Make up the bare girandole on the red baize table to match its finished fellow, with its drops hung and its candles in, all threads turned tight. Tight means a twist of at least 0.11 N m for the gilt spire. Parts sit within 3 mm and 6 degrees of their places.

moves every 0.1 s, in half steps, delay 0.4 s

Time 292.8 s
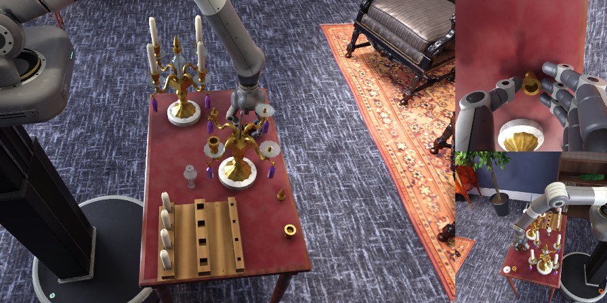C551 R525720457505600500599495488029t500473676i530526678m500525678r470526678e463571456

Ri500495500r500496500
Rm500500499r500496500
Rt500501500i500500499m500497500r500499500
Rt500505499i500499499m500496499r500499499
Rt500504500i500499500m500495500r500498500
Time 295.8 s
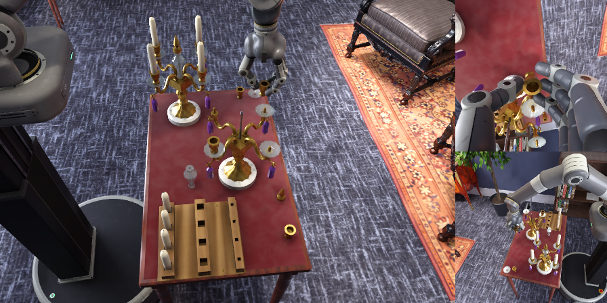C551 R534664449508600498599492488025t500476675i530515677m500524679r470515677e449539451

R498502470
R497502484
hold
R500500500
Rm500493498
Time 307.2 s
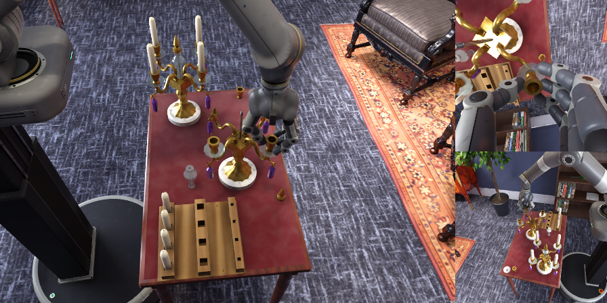C551 R534665394507600501599493489024t500478675i530518677m500525678r470517677e457534420

Rt500503499m500494498
Rt500501500m500498500
Rt500499500i500501500m500501500r500501500
Rt500498500i500503500m500502500r500503500
Rt500496500i500504500m500503500r500504500
Rt500495500i500505500m500504500r500505500
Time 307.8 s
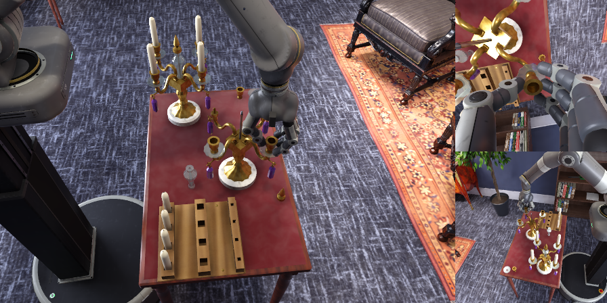C551 R534666394507600501599493489024t500478675i530518677m500525678r470517677e458534421

Rt500492500i500509501m500507500r500510501
Ri500509500m500503499r500509501
Rt500495500i500507500m500500499r500508501
hold
R500498500m500499500
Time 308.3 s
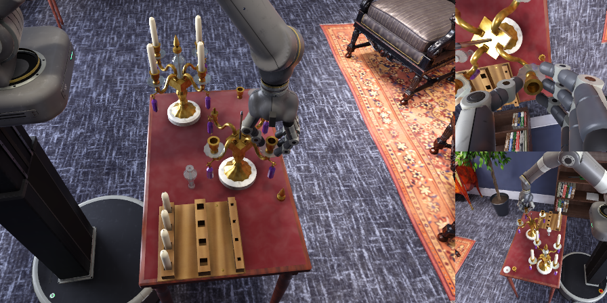C551 R534666394507600501599493489032t500474676i530522677m500529679r470521677e458534421

R500486500
R499470502t500495500i500504500m500504500r500505500
R501452509t500487500i500513500m500512500r500513500
R503444522500496500500t500486500i500514500m500514500r500514500
R508448558500488500500
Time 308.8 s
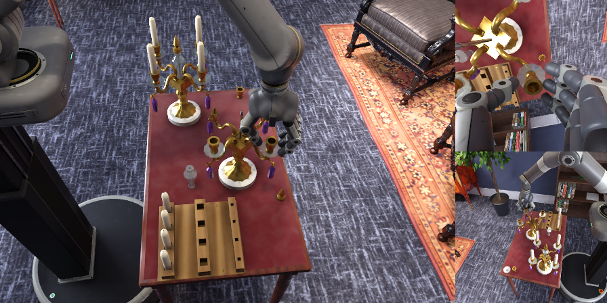C551 R534665394507600501599493489040t500468676i530530678m500531678r470530678e457534421

R511462592499482502500
R508484619499476504500
R502508630499470504500
R497530628499468502500
R494544623499466502500e505524548
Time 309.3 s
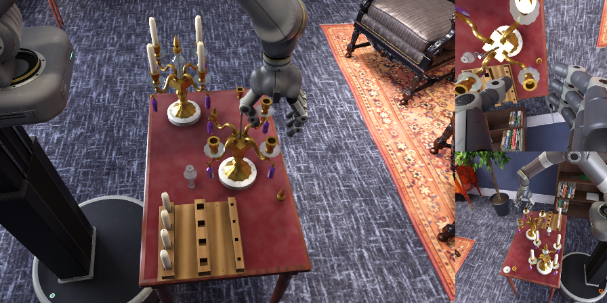C551 R535653403507600502600493495065t500455676i530544678m500544678r470543678e452528423

R490556617499464502500e511532548
R488566614499462502500e514538545
R490574609500462500500e519546543
R492580605500462500500e521554543
R493582601500462500500e524562542
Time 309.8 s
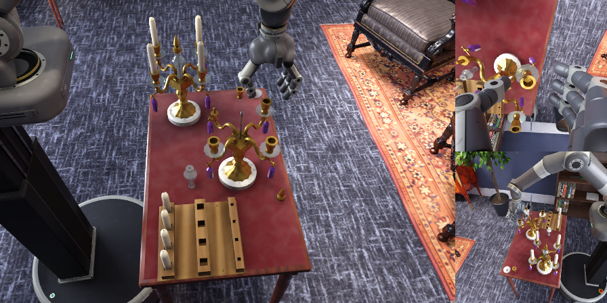C551 R534659437504600502597496525068t500454676i530545678m500545678r470544678e450531436

R495584600500462500500e524568542
R498586599500462500500e524578542
R501588597500462500500e521586543
R505590597500464500500
R509588596500468500500
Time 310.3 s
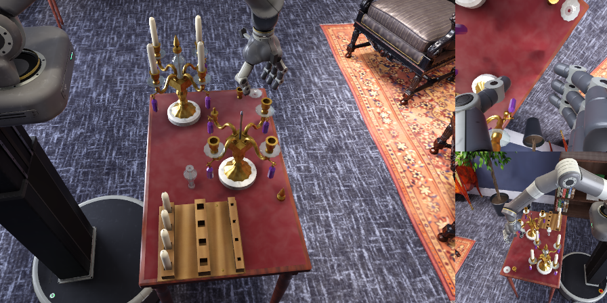C551 R531680467502600501581498558068t500453676i530545678m500545678r470544678e455546448

R513586591501472498500
R515580585501476498500
R514564570501482498500
R514548551501486498500
R512534532
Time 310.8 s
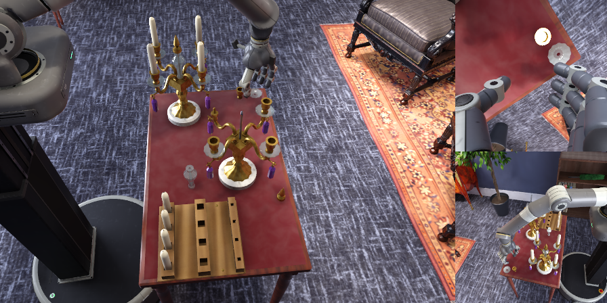C551 R531703492499600500560500580068t500453676i530545678m500545678r470544678e461572460

R509524518503496499500
R508512509
hold
hold
hold
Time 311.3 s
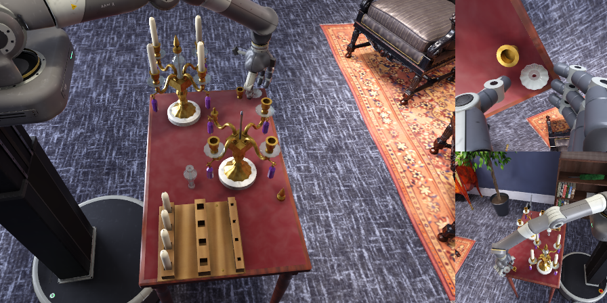C551 R534720509499600499546501589068t500453676i530545678m500545678r470544678e461601465

hold
hold
hold
R503498499
hold
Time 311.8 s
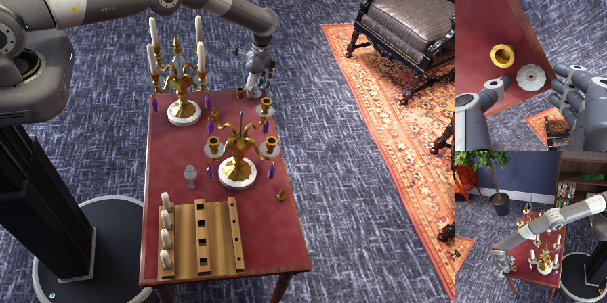C551 R535721510500600500545500589068t500453676i530545678m500545678r470544678e461605464

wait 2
R497508501
R497514501
R497516501
R500512500t500504500i500496500m500496500r500496500
R501512498t500505500m500495500r500495500
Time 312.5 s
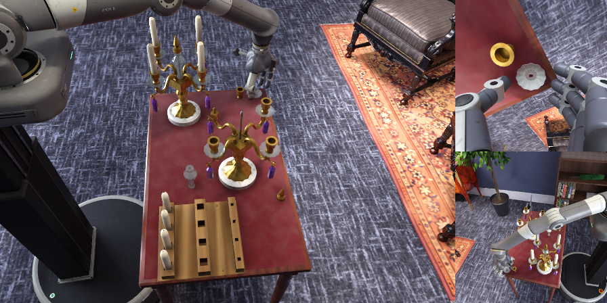C551 R535721510500600500545500589068t500453676i530545678m500545678r470544678e461605464

R501510498t500505500i500495500
R500506500t500501500i500500501m500499500r500499500
Rt500504499i500498500m500498500r500498500
Rt500505499i500498500m500498500r500498500
Rt500506499i500496500m500497500r500497500
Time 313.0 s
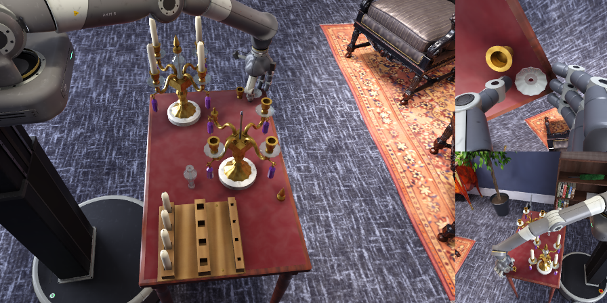C551 R535724510500600500545500589062t500456676i530542678m500541678r470541678e461609463

Rt500505500m500496500r500497500
Rt500504500i500497500r500496500
Rt500504500i500497500m500496500r500496500
Rt500504500i500497500m500495500
Rt500504500i500497500m500494500
Rt500504499i500497499r500497499
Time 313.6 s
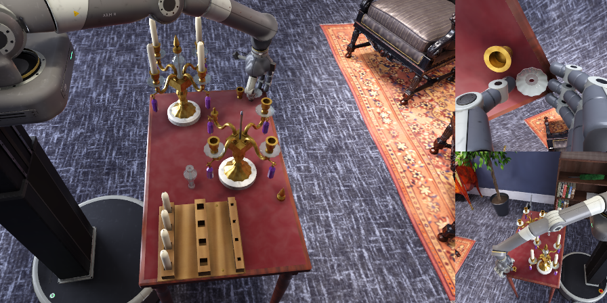C551 R535725510500600500545500589053t500462675i530538678m500539678r470538678e461610463

Rt500505499m500493499
Ri500498500r500497500
hold
R499500497
R499486497i500499500
R500470494m500492499
R500448475
R497434453498500499500
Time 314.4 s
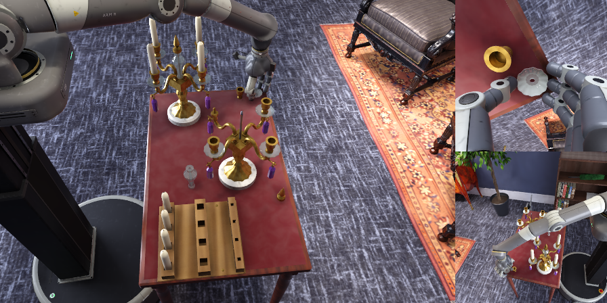C551 R535725510500600501545499589050t500465675i530533677m500538678r470532677e461610463

R495424433
R490422416
R487420407498500499500
R482416399e487384464
R474414396497500501500
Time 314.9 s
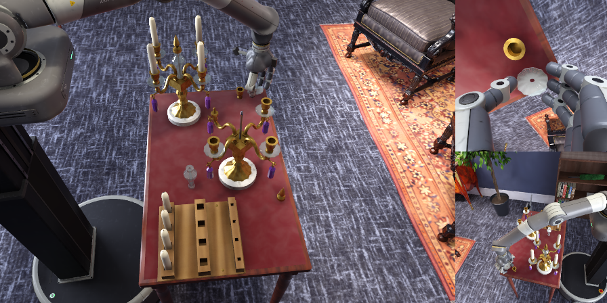C551 R535715505501600500545500589050t500465675i530532678m500538678r470531678e462592464

R470416395
R463418397496500501500
R455420396
R448424400
R441428402
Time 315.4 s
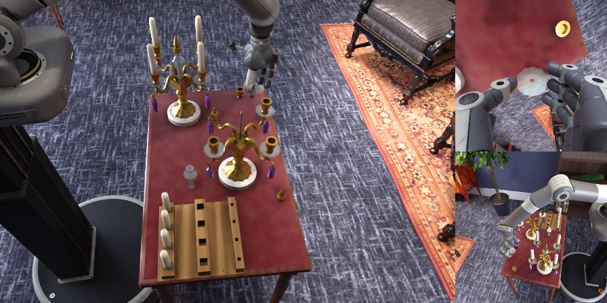C551 R531692479502600500545499589050t500465675i530532678m500538678r470531678e460558453

R434434403497500501500
R430442408496500501500
R435456419
R446472435
R461484453
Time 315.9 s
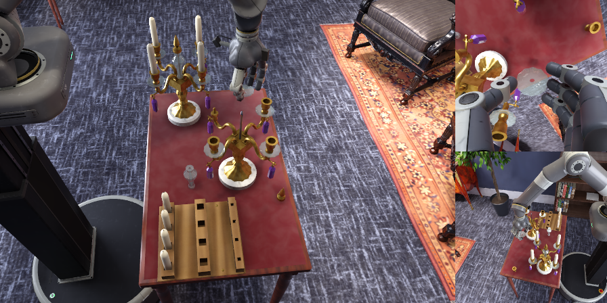C551 R518671451503600499545500589050t500465675i530532678m500538678r470531678e449531438

R475492468
R486496480
hold
R501500498
hold
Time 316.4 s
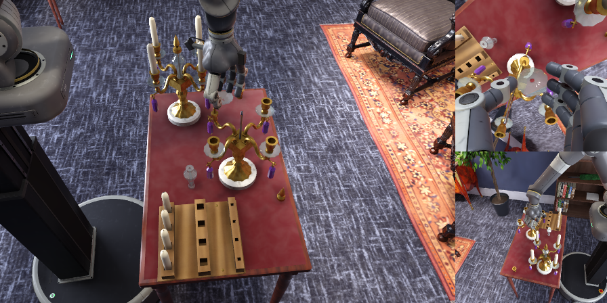C551 R502660430503600497545501589050t500465675i530532678m500538678r470531678e436516426

hold
R492508504
R485518507
R482522509501500498500e502504511
R483522507e503502510
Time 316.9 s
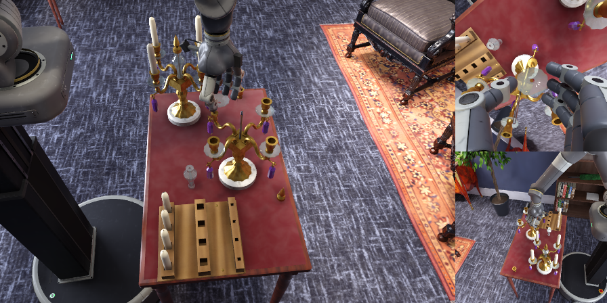C551 R500660428503600497545502589050t500465675i530532678m500538678r470531678e435515425

R490516505e505504504
R497512501e506504502
R500512500e508506501
R500514500e508506501
R500516500e510508501
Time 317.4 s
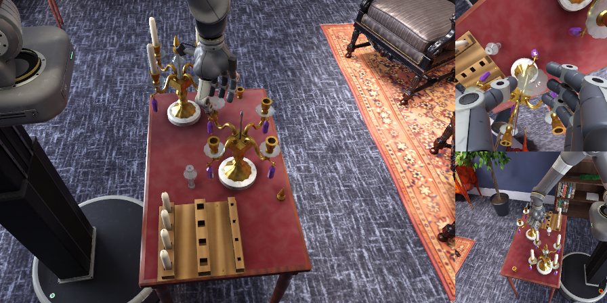C551 R497664429504600497545501589050t500465675i530532678m500538678r470531678e435516427

R500518500e512508502
R501516498e512508502
R501514498e510508501
R500508500503500499500e506504500
Re502500501
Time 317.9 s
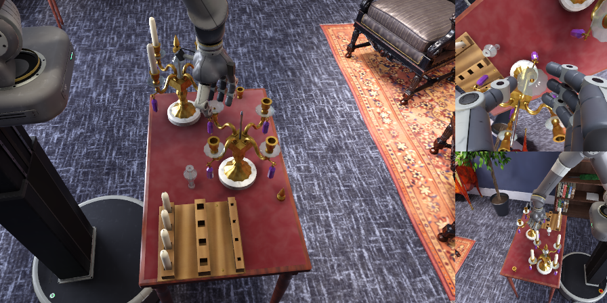C551 R496668430504600497545501589050t500465675i530532678m500538678r470531678e438518428

hold
hold
Rt500504499m500495499
Rt500501500m500498500
Rt500499500i500501500m500501500r500501500
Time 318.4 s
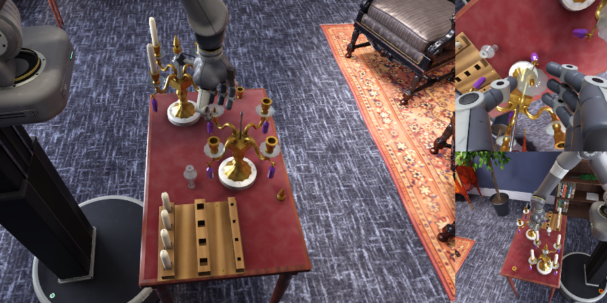C551 R497671430504600498545500589050t500465675i530532678m500538678r470531678e440519428

Rt500498500i500503500m500502500r500503500
Rt500496500i500504500m500503500r500504500
Rt500495500i500505500m500504500r500505500
Rt500491500i500510500m500507499r500510500
Rm500504499r500509500
Rr500507500
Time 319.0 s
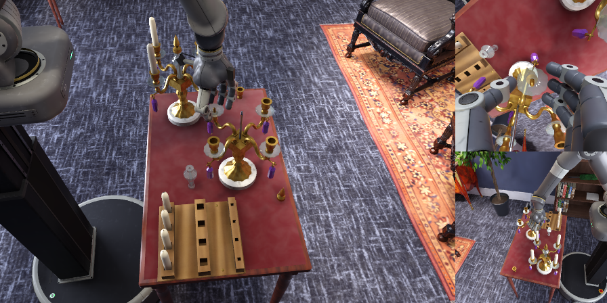C551 R497671430504600498545500589052t500464676i530532678m500539679r470532678e440519428

hold
R500498500
R500486500
R502472501t500504500i500496500m500496500r500496500
R516462510t500512500i500488500m500488500r500488500
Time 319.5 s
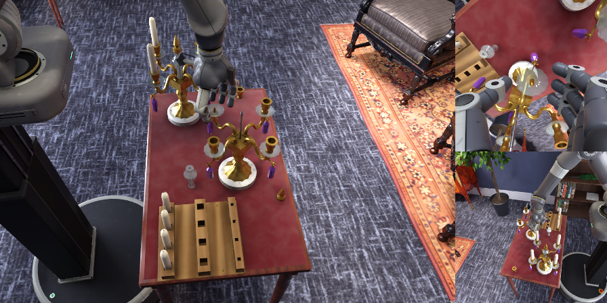C551 R497671430504600498545500589066t500455675i530543678m500545678r470543678e440519428

R537464523
R564482547499496502500t500502500i500500501m500499500r500500501
R584504569501494503500t500503500i500499500m500499500r500499500
R582534583502494501500t500503500i500497500m500497500r500497500
R568558593503494499500t500502500i500498500m500498500r500498500
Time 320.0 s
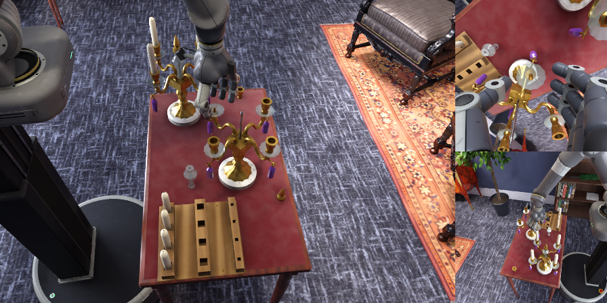C551 R498666430504600498545500589061t500457676i530540678m500541678r470540678e437517428

R547574598504492499500t500504499i500497499m500498499r500497499
R532582600504492499500t500502500i500498500m500497500r500498500
R518586601505492498500i500499500m500499500r500499500
R507586602505492498500t500504499i500498500m500498500r500498500
R500584606505492498500t500501500i500499500m500498500r500499500
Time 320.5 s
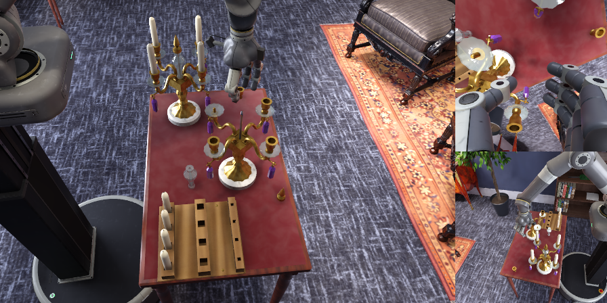C551 R517670450503600499541500591046t500465676i530533678m500534678r470533678e448530437

R497584607505492498500t500501500m500499500
R496578604504494499500t500499501m500499501
R494572597504494499500t500501500i500499500r500499500e498580554
R494556580t500499500e496566543
R493542563503496497500e497548527
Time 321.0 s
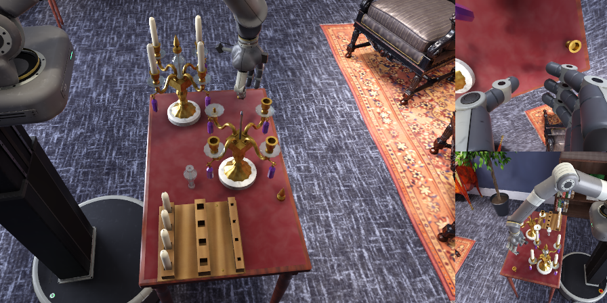C551 R522691475502600502534498594042t500467675i530532678m500533678r470532678e458552451

R496526543e496530518
R497518527e498522512
Re497510508
R499502504502500501500
hold
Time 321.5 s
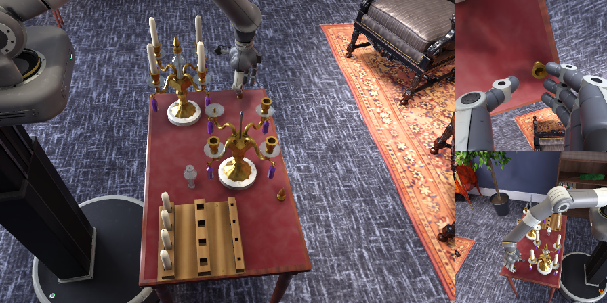C551 R520711503501600504529495596041t500467675i530531678m500531678r470531678e458572464

hold
R498512499
R498522499t500503500i500496500m500495499r500496500
R498524499t500504500m500494499
R500522500i500496500r500496500
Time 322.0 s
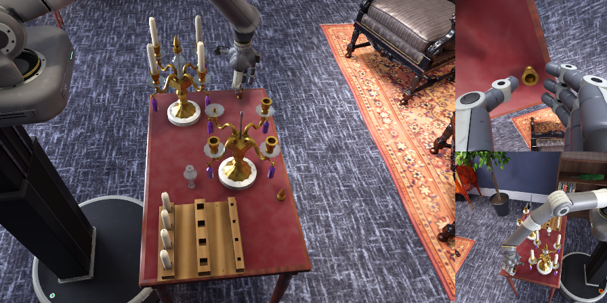C551 R520713506502600505529494596041t500467675i530531678m500531678r470531678e458575465

R500518500t500504500i500496500m500496500r500496500
R500516500t500499500i500501500m500501500r500501500
Rt500502500i500499500m500499500r500499500
Rt500502500i500499500r500499500
Rt500501500i500499500m500499500r500499500
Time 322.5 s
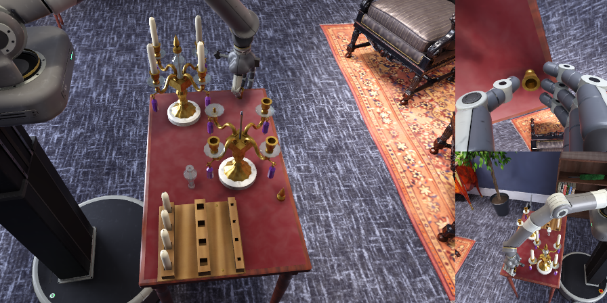C551 R519717506501600505529494596035t500469675i530528678m500527678r470527678e459579466

Rt500504500i500498500m500498500r500498500
Ri500496500m500496500r500496500
hold
Rt500500501i500496500m500496500r500496500
Rt500499500i500496500m500501500r500496500
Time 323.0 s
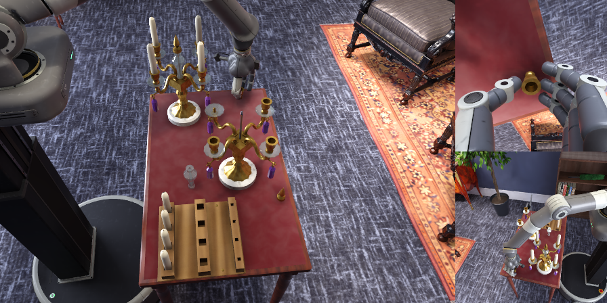C551 R519720506502600506529494596030t500472675i530525678m500525678r470525678e459581466

Rt500499500i500496500r500496500
Rt500503499i500501500m500499500r500501500
Rt500507498i500500499m500496499r500500499
Rt500508498i500499499m500495499r500499499
hold
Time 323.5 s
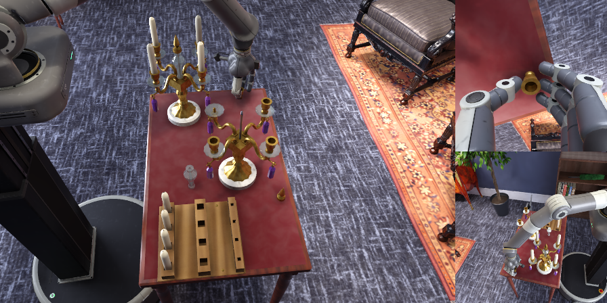C551 R519720506502600506529494596027t500473676i530520678m500524678r470520678e459581466

Rt500505499m500495499
Rm500494498
Rm500493498
R500498500r500499500
R501486498
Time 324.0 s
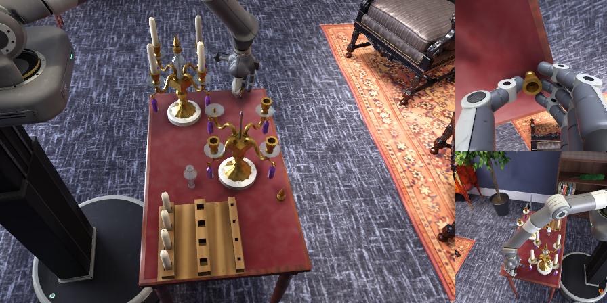C551 R519720506502600506529494596024t500476675i530519677m500524678r470519677e459581466

R502470494
R505450474
R509434450
R513420426501500498500
R513414407
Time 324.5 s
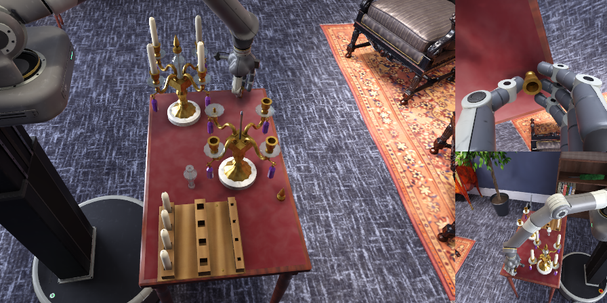C551 R520718506502600506529494596024t500476675i530518677m500524678r470518677e459580466

R509412400
R503416398498500499500
R497418398
R491418397500500500500
R482420397500500500500e468420440
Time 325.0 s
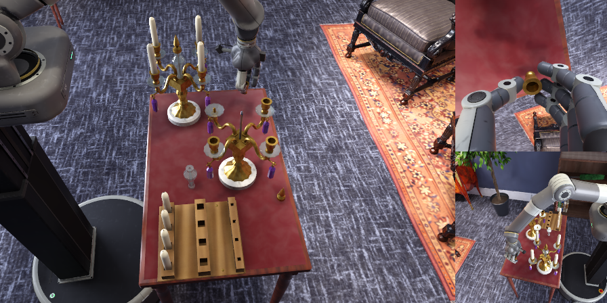C551 R522698488503600506529493596024t500476675i530518677m500524678r470517677e459560456

R474422396498500499500
R462426400498500499500
R449430402500500500500
R436440408
R432452420
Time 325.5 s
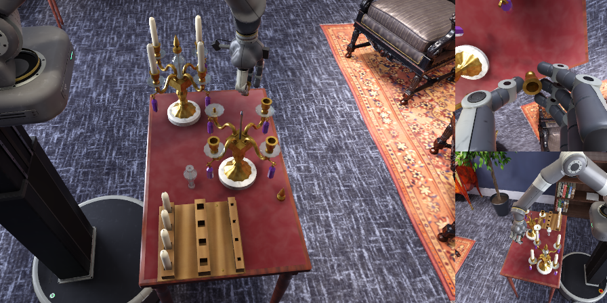C551 R520675460506600507528492596024t500476675i530518677m500524678r470517677e454536437

R438470441497500501500
R447486458
R461496472499500502500
R475500481
R489502490
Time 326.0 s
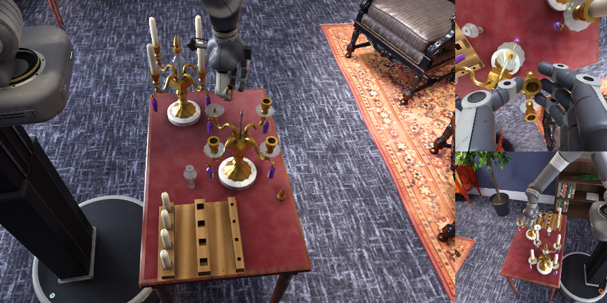C551 R505659435507599507528491596024t500476675i530518677m500524678r470517677e438516421

hold
hold
hold
R493508502
R489516502497498501500
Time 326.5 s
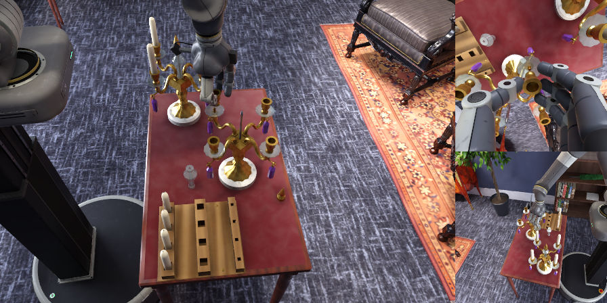C551 R498658429507600507528491596024t500476675i530518677m500524678r470517677e432512416

R493516502
R499512502
R500512500
R501512498
R501514498
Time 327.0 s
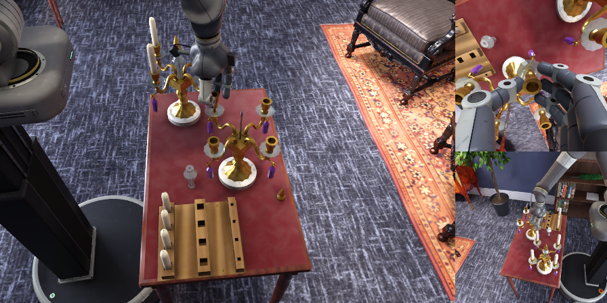C551 R496660429506600506528493596024t500476675i530518677m500524678r470517677e433512417

R500514500501500498500
R500512500
R500510500
R500506500
hold
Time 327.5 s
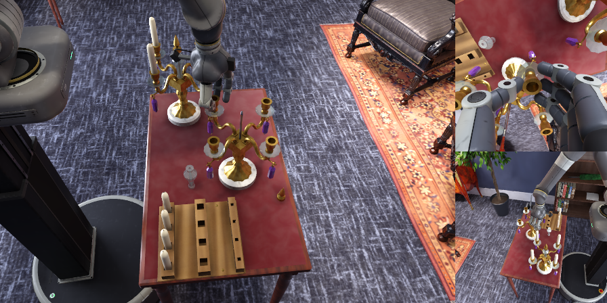C551 R496664430506600506528493596024t500476675i530518677m500524678r470517677e435514418

hold
hold
hold
R500500500t500502499m500496499
Rt500499500m500499500
Rt500498500i500502500m500502500r500502500
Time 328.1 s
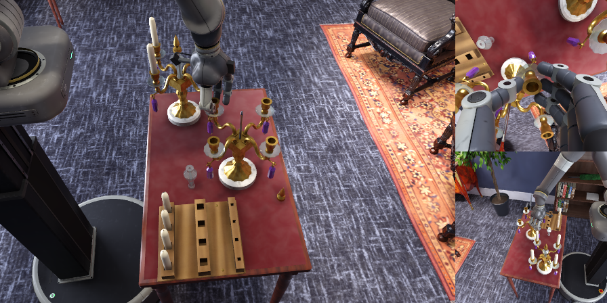C551 R496666429507600506527493596024t500476675i530518677m500524678r470517677e437515418

Rt500497500i500503500m500503500r500503500
Rt500496500i500505500m500504500r500505500
Rt500493500i500509501m500506500r500510501
Ri500509501m500504500r500509501
Rr500508501
hold
Ri500502500
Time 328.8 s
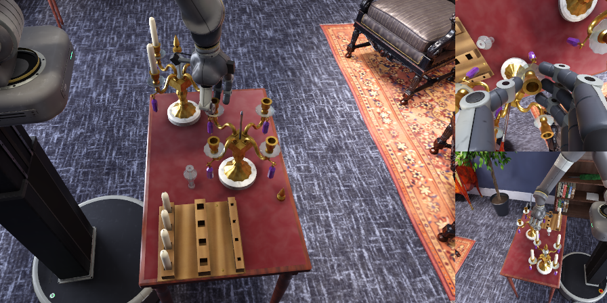C551 R496666429507600506527492596030t500473675i530521677m500527679r470520677e437515418

R500492500
R500478500
R497464497t500494500i500507500m500506499r500507500
R492452491
R482458473500502500500
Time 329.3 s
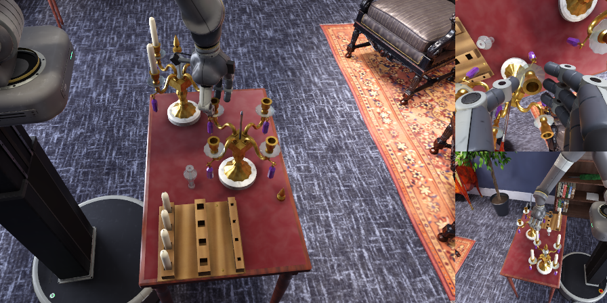C551 R496666429507600506527492596039t500468675i530529678m500531679r470530678e437515418

R464474443498502499500t500497500m500502500r500502500
R453506422497504497500
R449542413496510492500
R453576421493512489500
R463600436491512489500
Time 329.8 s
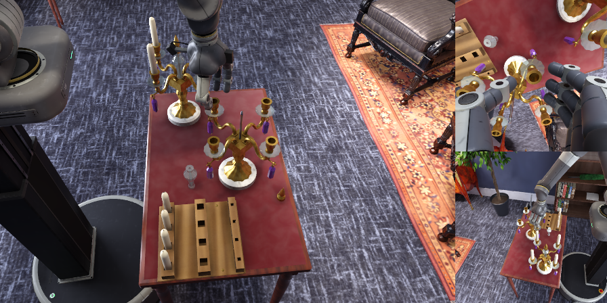C551 R495657428507600506528492596048t500463676i530536678m500535678r470535678e429510415

R470614452491512489500
R477616467492512491500
R484602480492510491500
R489582490494508492500e574568487
R492560497
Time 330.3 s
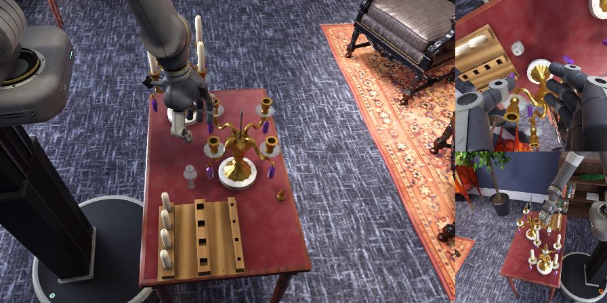C551 R483667407514599501534494594051t500462676i530537678m500536678r470536678e433512408

R496542499499502497500
R498524499
hold
hold
hold
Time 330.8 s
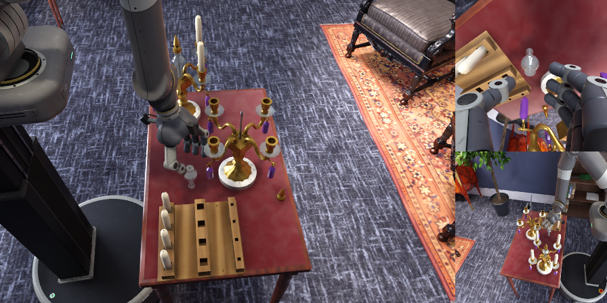C551 R479696400521598494543496590051t500462676i530537678m500536678r470536678e455530403

hold
R499520502498500499500
R499538502498498499500
R500538500
R501528498t500504500i500496500m500496500r500496500
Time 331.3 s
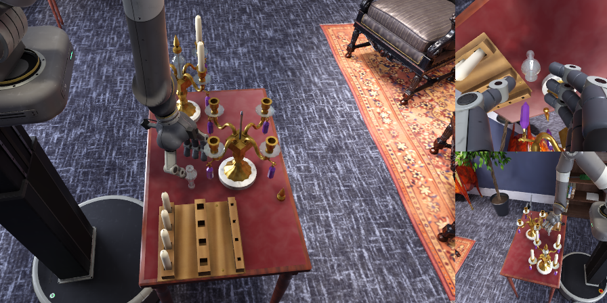C551 R478699400522597494543496590051t500462676i530537678m500536678r470536678e458533403

R498524499m500495500r500495500
R499524502t500504500i500495500
R502522501t500502500i500499500m500499500r500499500
R501518498t500505500i500498500m500498500r500498500
Rt500501500i500500501m500499500r500499500
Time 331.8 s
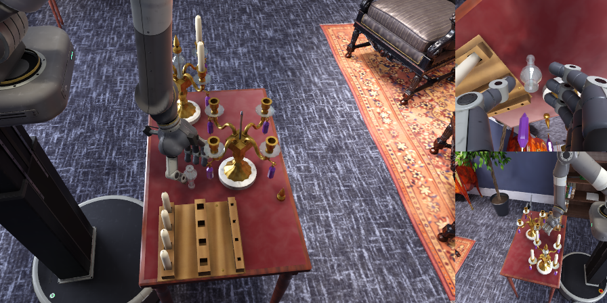C551 R478706400522597493542497591051t500462676i530537678m500536678r470536678e463540403

Rt500503500i500498500m500498500r500497500
R499500502t500499500i500499500m500501500r500501500
Rt500504500i500492500m500493500r500495500
R500500500i500495500m500496500
Rt500504500i500495500m500496500
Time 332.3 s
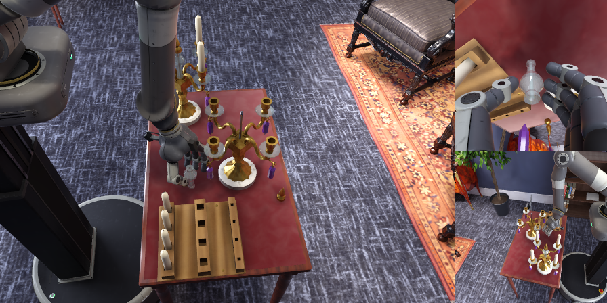C551 R478711400522597493542497591040t500467676i530532678m500531678r470531678e467545402

Rt500499500i500495500m500501500r500495500
Ri500495500r500495500
Rt500502500i500500499m500498500r500500499
Rt500506499i500500499m500496499r500500499
Rt500508498i500499499m500495499r500499499
